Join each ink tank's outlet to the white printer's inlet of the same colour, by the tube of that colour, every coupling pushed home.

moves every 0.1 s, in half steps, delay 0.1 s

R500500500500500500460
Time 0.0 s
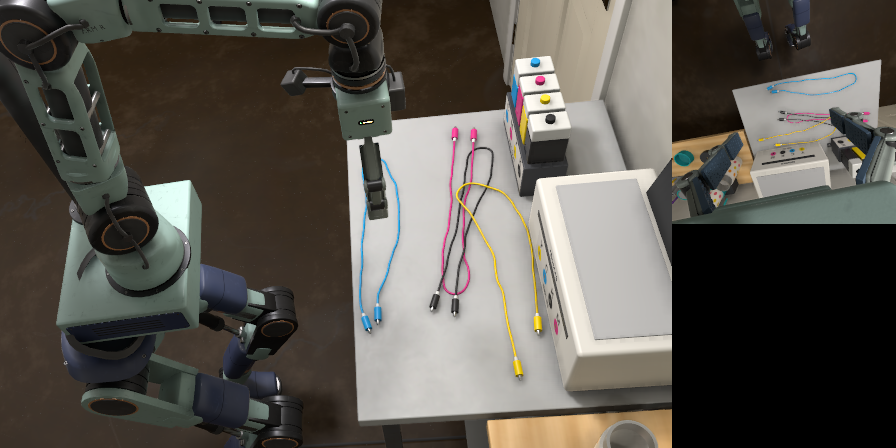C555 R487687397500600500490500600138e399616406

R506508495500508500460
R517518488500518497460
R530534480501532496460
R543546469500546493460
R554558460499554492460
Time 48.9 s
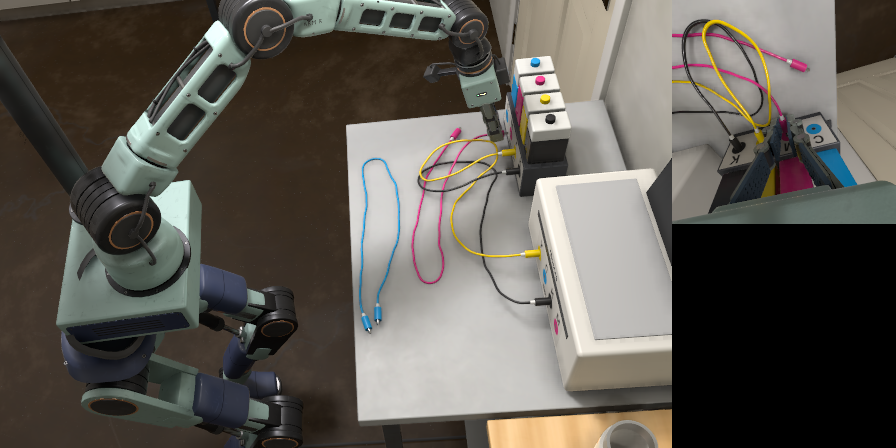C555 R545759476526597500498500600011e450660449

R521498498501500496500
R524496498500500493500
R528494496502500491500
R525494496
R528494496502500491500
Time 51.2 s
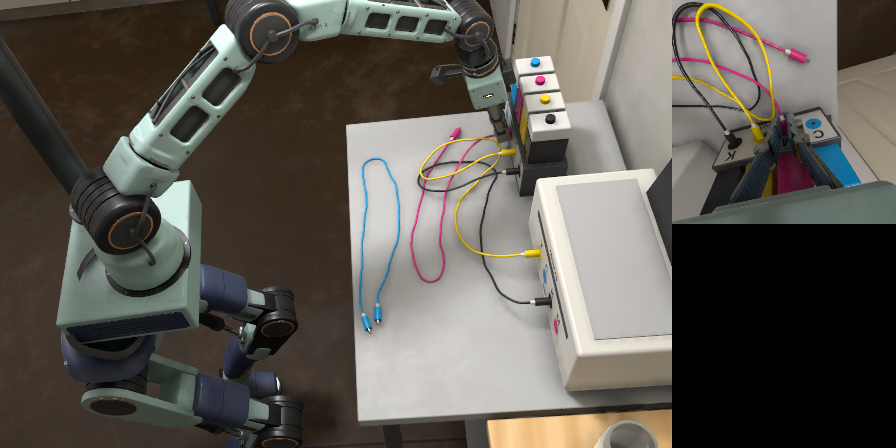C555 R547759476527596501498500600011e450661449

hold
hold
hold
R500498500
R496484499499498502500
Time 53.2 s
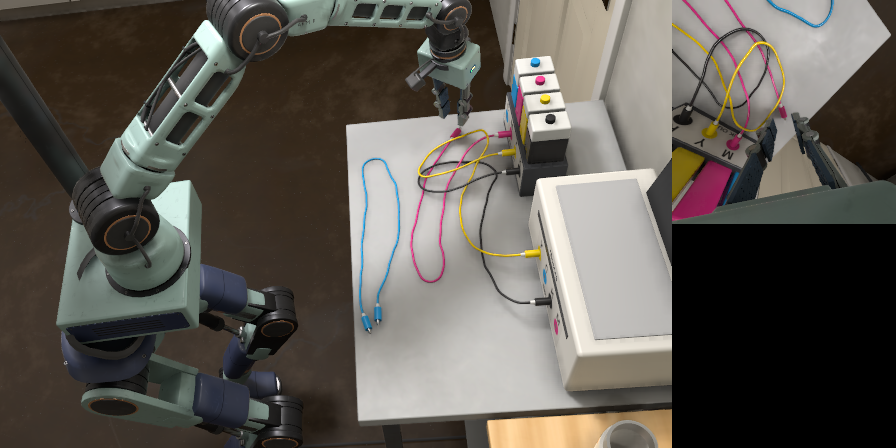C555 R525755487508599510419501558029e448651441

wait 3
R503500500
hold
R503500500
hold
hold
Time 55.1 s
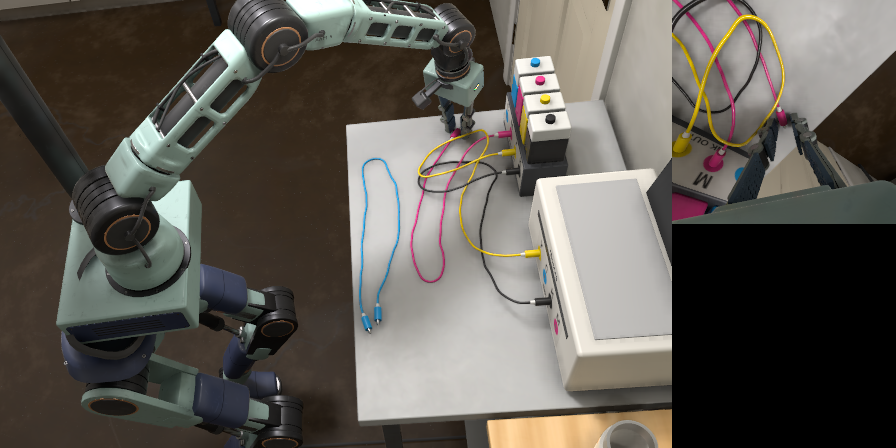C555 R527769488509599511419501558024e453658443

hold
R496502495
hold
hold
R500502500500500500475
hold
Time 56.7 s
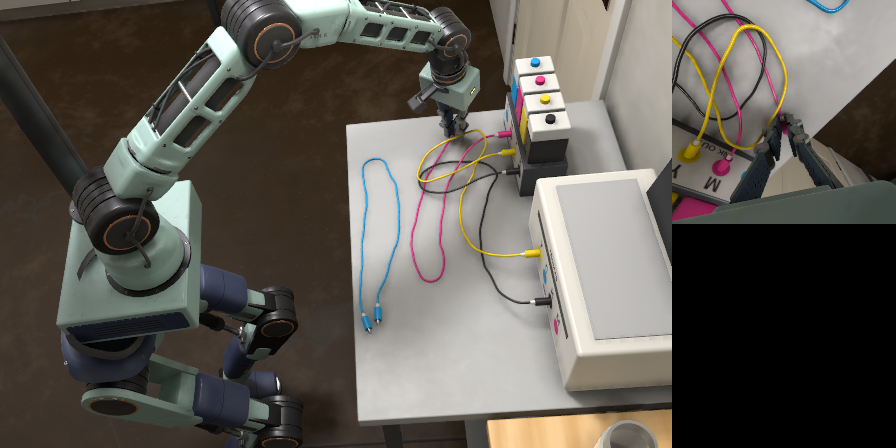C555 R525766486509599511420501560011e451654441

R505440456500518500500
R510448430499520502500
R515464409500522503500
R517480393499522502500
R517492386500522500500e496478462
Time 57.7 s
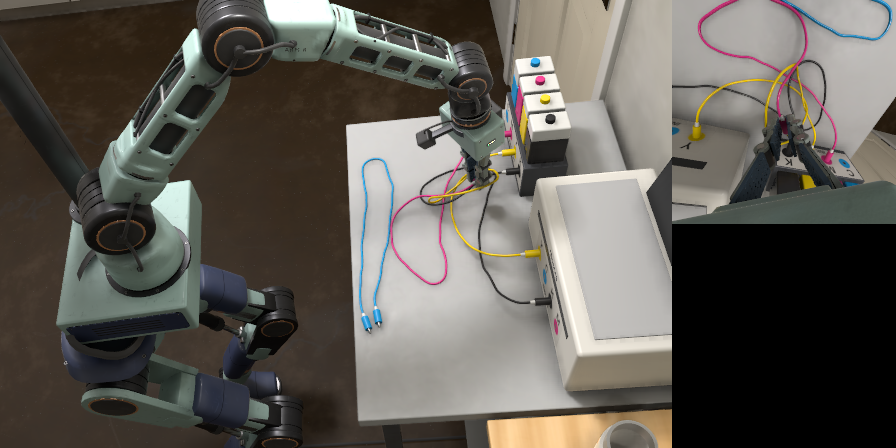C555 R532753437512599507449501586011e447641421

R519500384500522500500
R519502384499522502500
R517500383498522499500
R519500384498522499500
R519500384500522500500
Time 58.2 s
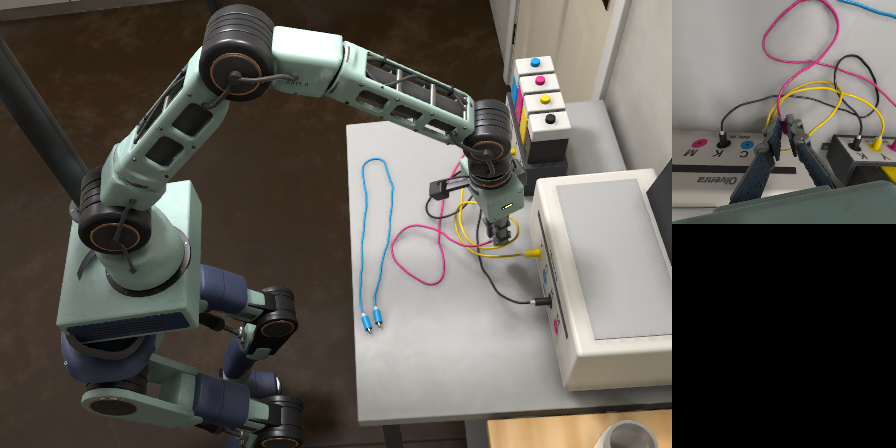C555 R537753406513599504468501595011e451642409

R519500384500522500500
R518506389500522500500
R517514396498522499500
R516524408496522499500
R517528433496520499500
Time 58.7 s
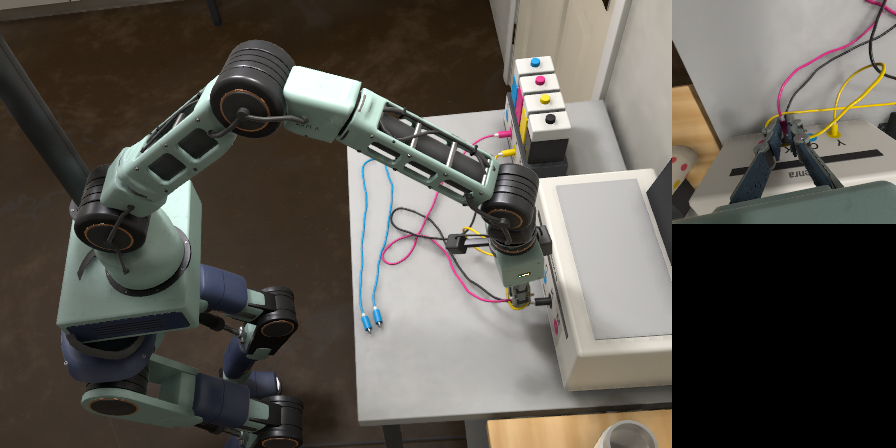C555 R542755380514599504488498599011e456649399

R516522438493516500500
R515514446491508498500
R509506452
R505500454488500499500
hold
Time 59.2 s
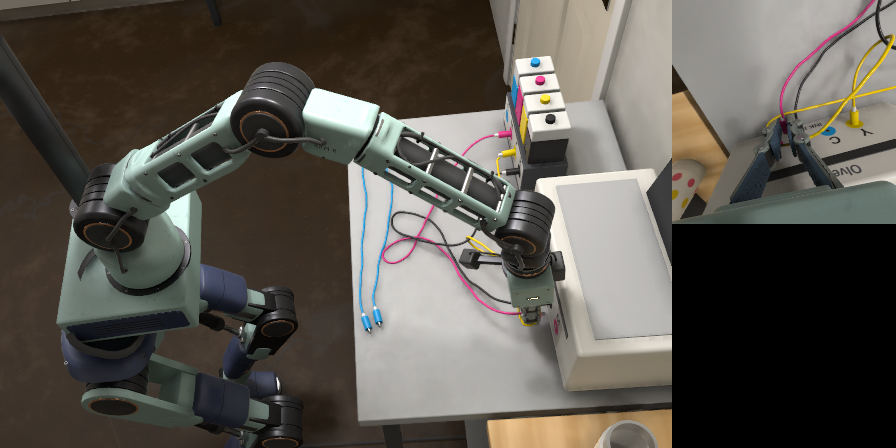C555 R545759378513599505498496600011e460653397

hold
hold
hold
hold
hold
hold
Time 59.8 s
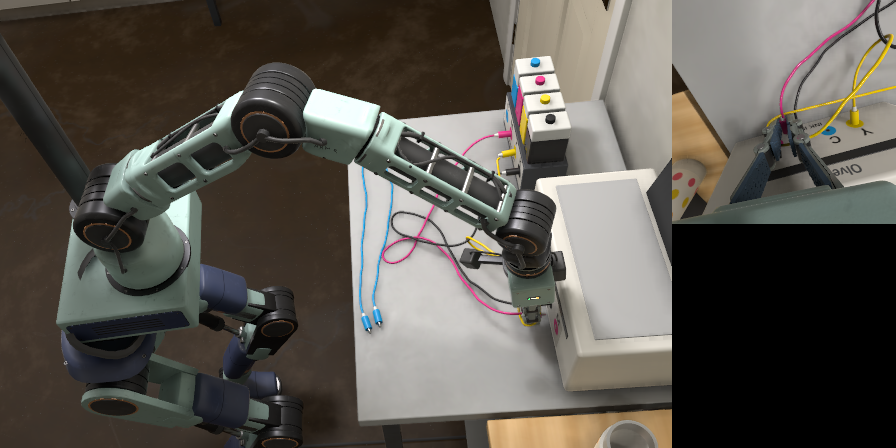C555 R545759377513599504498496600011e460653397

hold
hold
hold
hold
hold
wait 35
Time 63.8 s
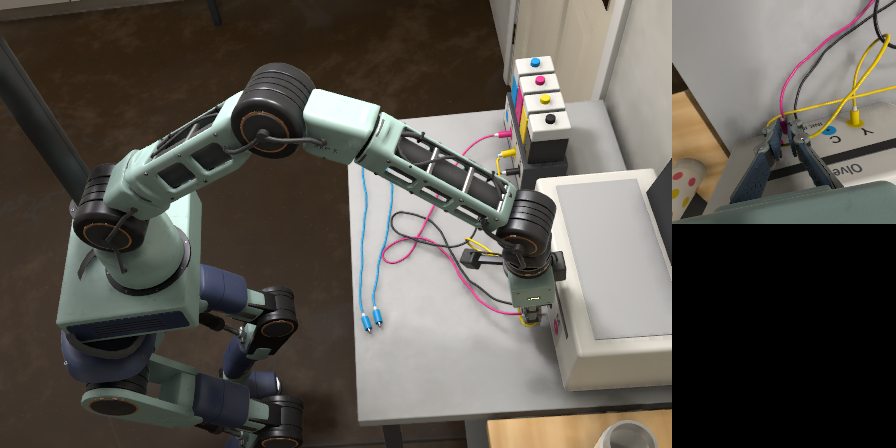C555 R545759377513599504498496600011e460653397

hold
hold
hold
hold
hold
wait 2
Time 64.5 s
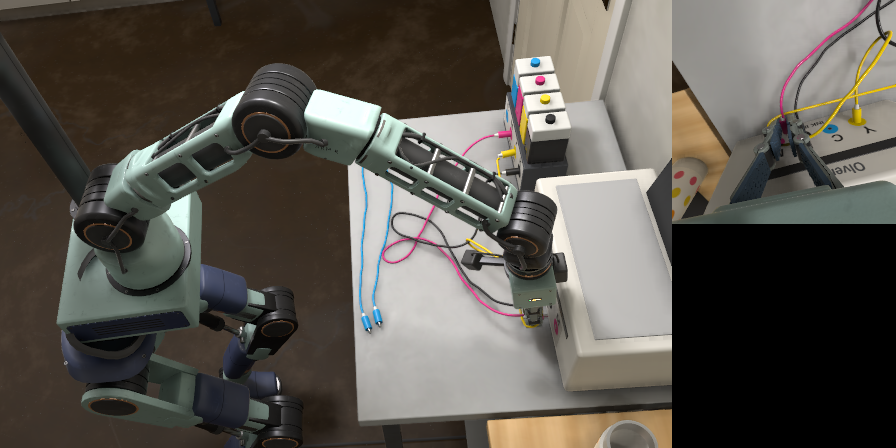C555 R546759377514599504498497600011e460654397

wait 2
R487482470
R476466485e477468521
R467458508e469458532
R466466529e467460535
R468476543e469466535
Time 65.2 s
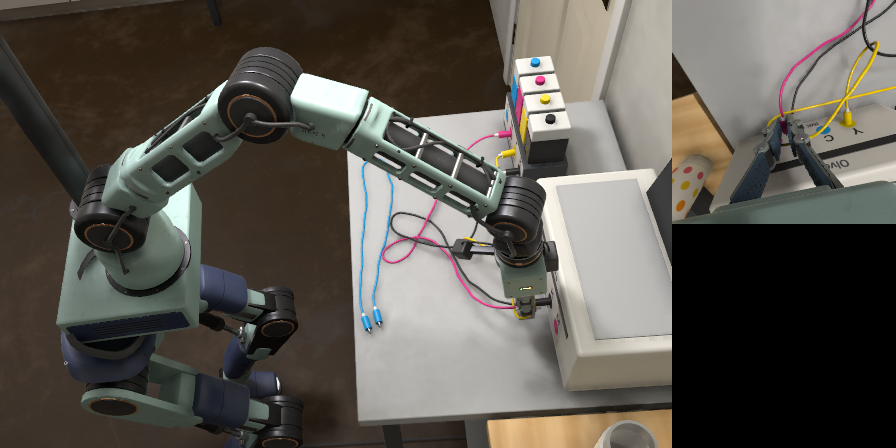C555 R541753380514599501499499600011e454646403

R472486551e476474532
R484496538
hold
R500500503
hold
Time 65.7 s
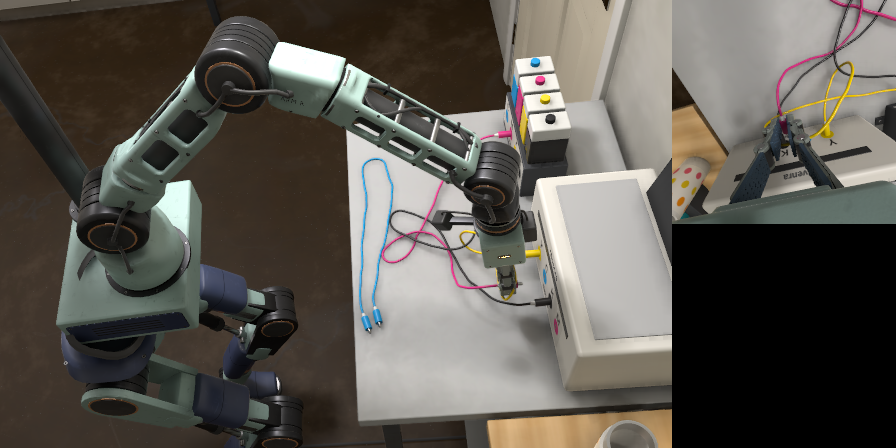C555 R536751388514599499498501600011e450642407

hold
hold
hold
hold
hold
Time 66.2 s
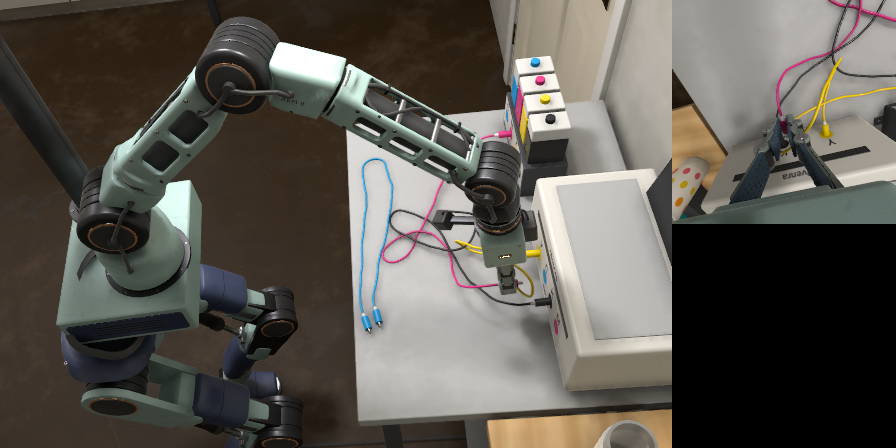C555 R536751388514599500498501600011e450642407

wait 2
R488500493
R475500484
R471498469
R479502457
R503514452502500501500
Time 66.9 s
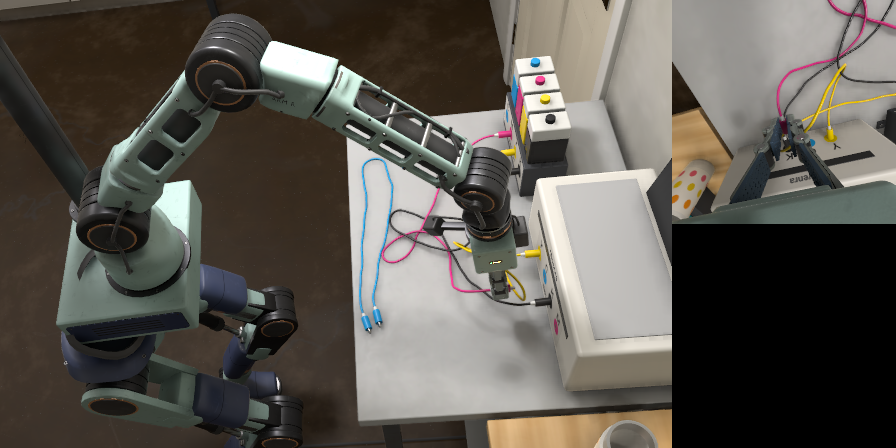C555 R532751383514599500498501600011e448639404

R523526452
R535532456
R533530462
R528524479
R524516491
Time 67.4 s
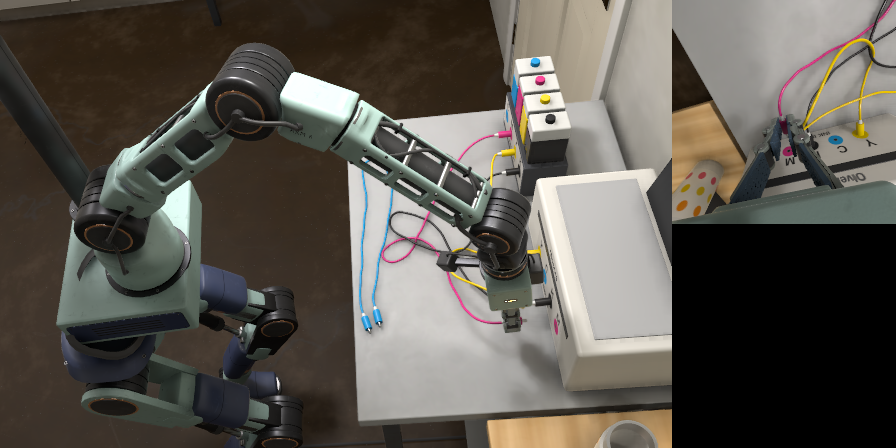C555 R538757372513599501498500600011e456648398

R517508498
R506502499
hold
hold
hold
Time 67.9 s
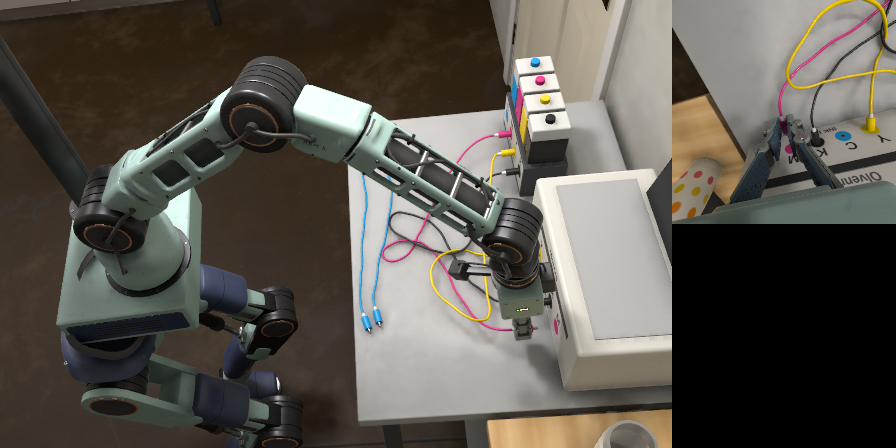C555 R541759371514599500498500600011e457650398

hold
R514500501501502496500
R527498500500502493500
R527498500499500494500
R522500501
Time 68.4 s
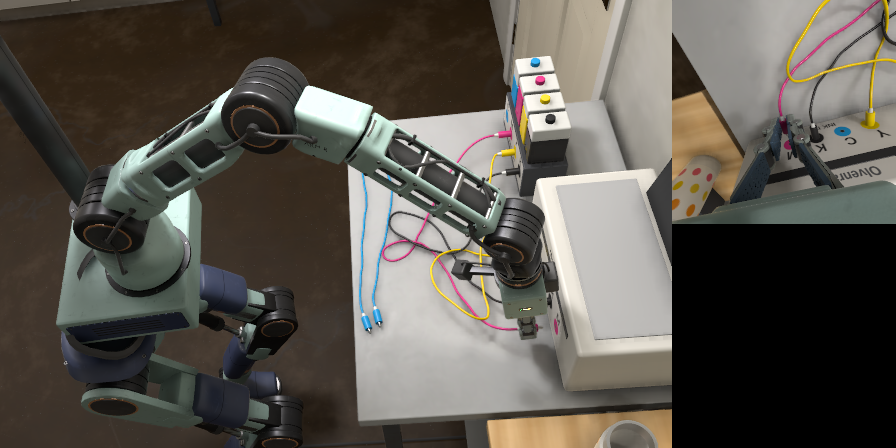C555 R544759371517599500499500600011e458651398

R519502501
R519500501
R520498500501500498500
R520498500501500496500
R526496502499500492500
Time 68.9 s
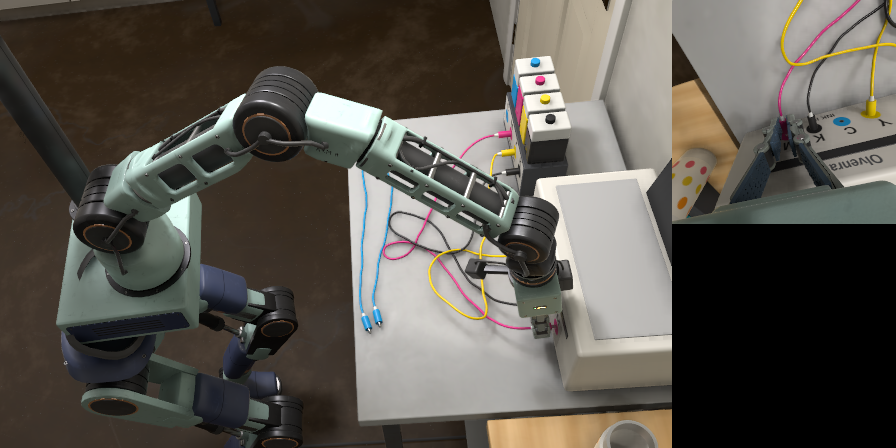C555 R548759372517599501498500600011e461655397

R526492502499500492500
R523492502500500490500
R526492502
hold
R528492503
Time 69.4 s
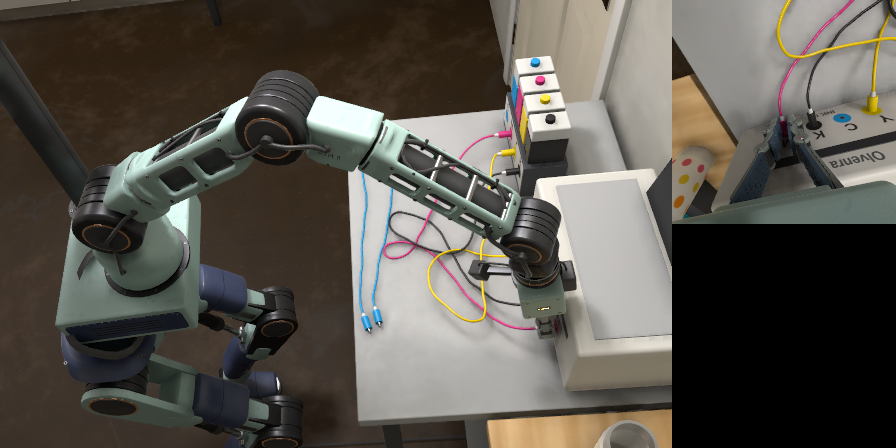C555 R550759372518598500498500600011e461656397

hold
hold
R512496501499500494500
R498498499500500500500
R496500499
hold
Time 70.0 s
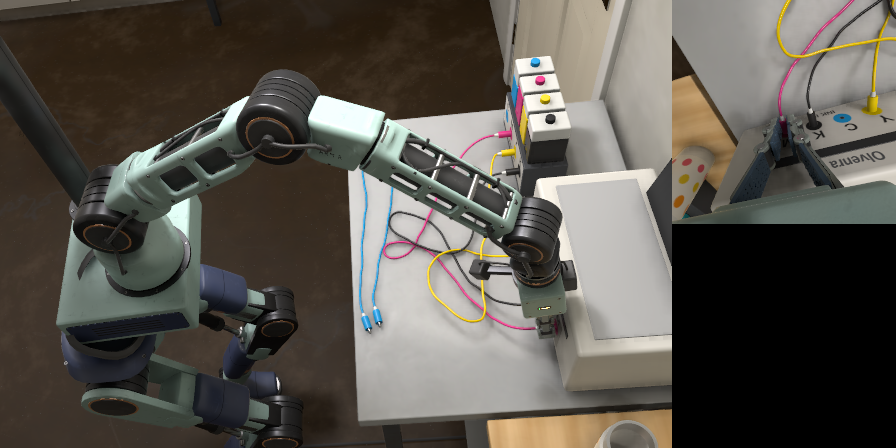C555 R550759372517598500498500600011e461655397

hold
R497500500499500502518
hold
hold
hold
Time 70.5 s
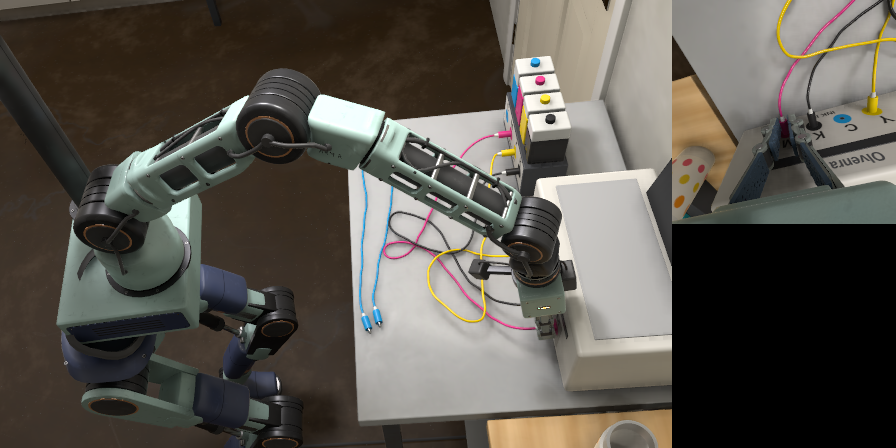C555 R549759372518598500498500600025e461655397

R500496500
R497482500502502501500
R492466501502508501500
R475464504500522500500
R456472509499536502500
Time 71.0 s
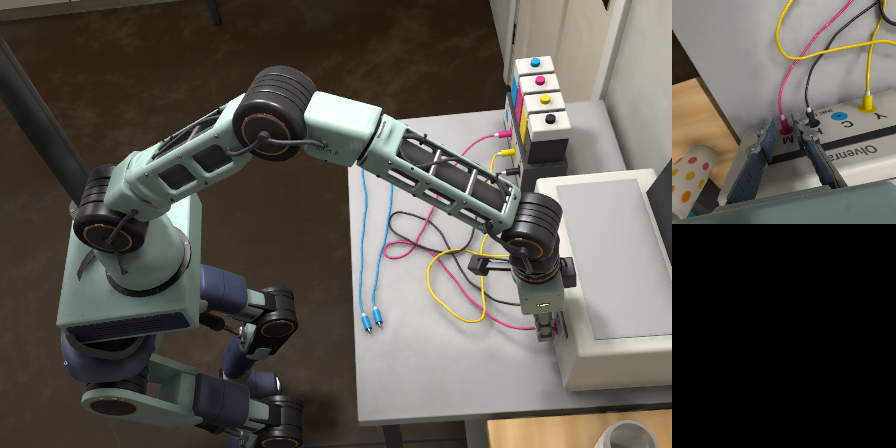C555 R548755372517599500503500600029e458651399

R431482516499550502500
R409492522500558503500
R393498527500560503500e442446559
R386500530500562503500e439450559
R383500530502562504500e436456552
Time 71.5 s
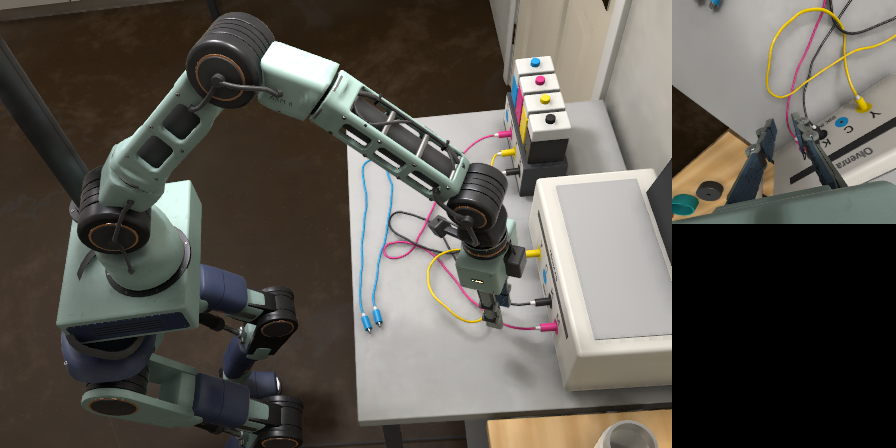C555 R525751378515599492550500586029e443636413

R380500531501562506500e434460546
R383504530501562506500e437466538
R386508530502562504500e441470533
R402512525502558504500e451480529
R420512520500554503500e465488524
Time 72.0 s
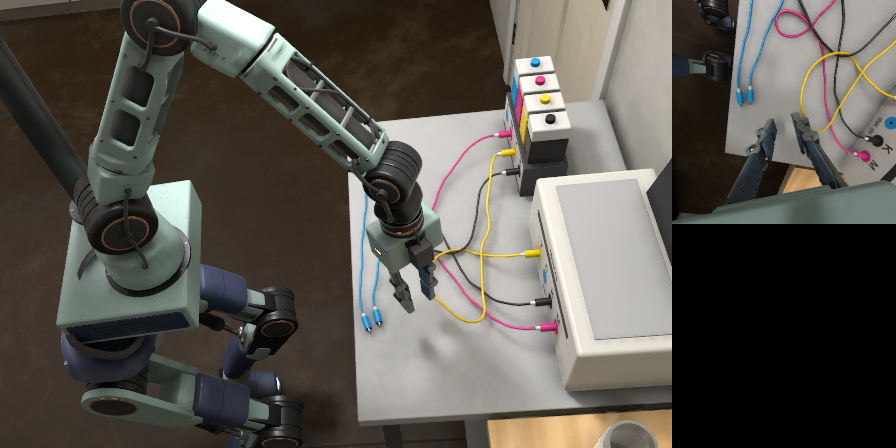C555 R494752386507599488590499544029e426627422

R448510513500540503500
R470508507500526503500
R486506502
hold
hold
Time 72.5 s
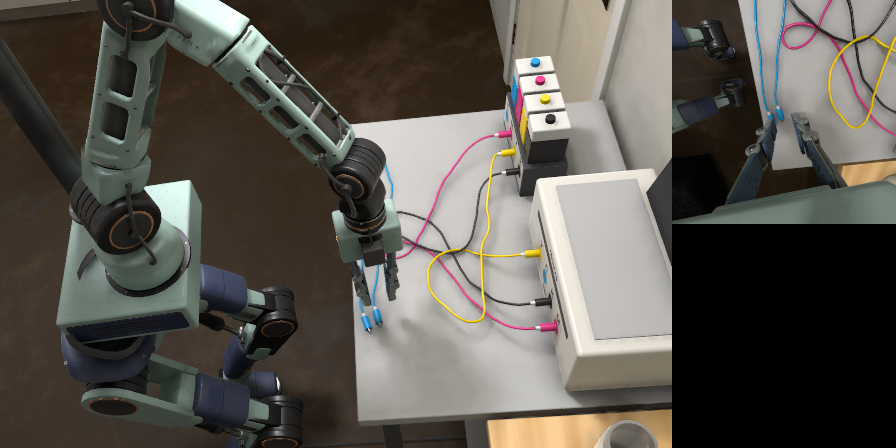C555 R484755389503599487598500519029e423626425

hold
R499516512506500502500
R498532523510500503500
R499542522513500502500
R498546516513500502500
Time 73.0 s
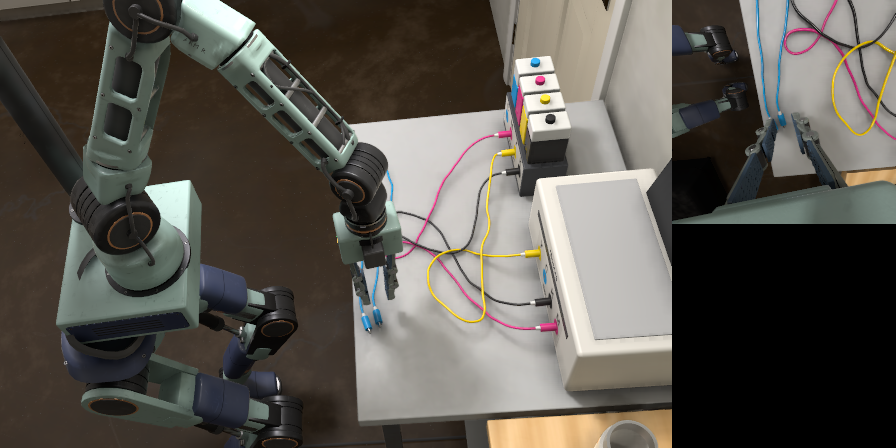C555 R483759392501600492598501519029e427628424

R500546507509500502500
R502540504
R508524503
R515506504
R522500504
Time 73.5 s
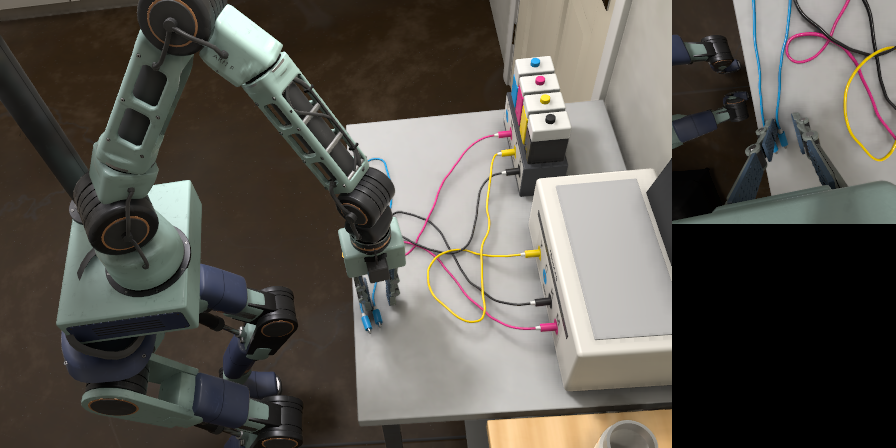C555 R484769393500600497598501519029e435632423

R524496505
R515478504497500500500
R506456499493498500500
R497444488490498497500
R493444475490498497500
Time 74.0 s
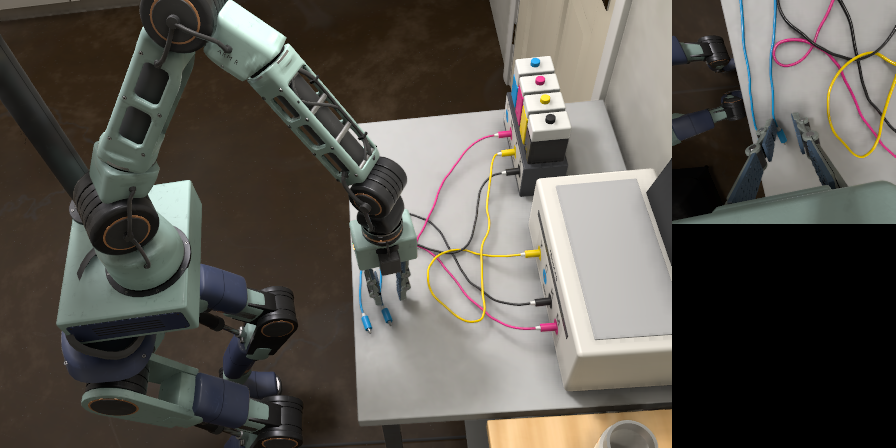C555 R488762394500600494598501520029e430630425

R493456472490496497500
R494474478491496498500
R497488488
hold
R501500498
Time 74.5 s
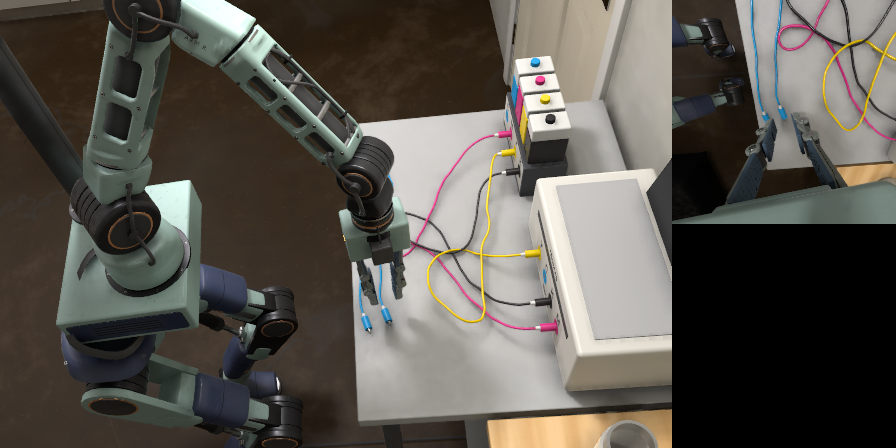C555 R487754389503599487598500522029e425627425

hold
hold
R483500492498498499500
R466502485498494499500
R457516481498492499500
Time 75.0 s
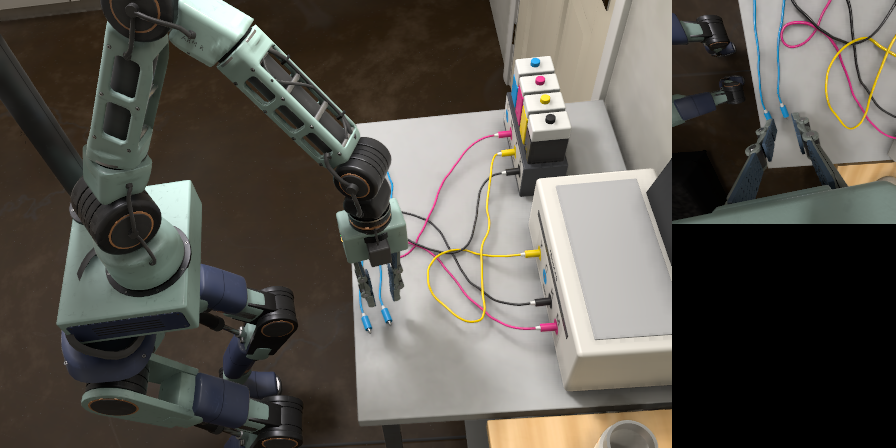C555 R483754387503599486597500524029e422625424

R462536484500492500500
R473554490500494500500
R488562493
R497552498
R500534500
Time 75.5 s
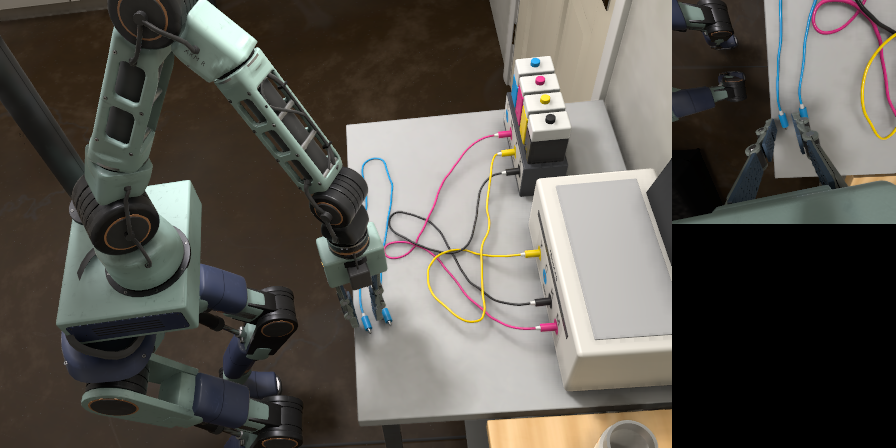C555 R477767384504599486596500528029e429628422

R497516500
hold
R500502500
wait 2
R500502500500500500490
R500502500500500500490
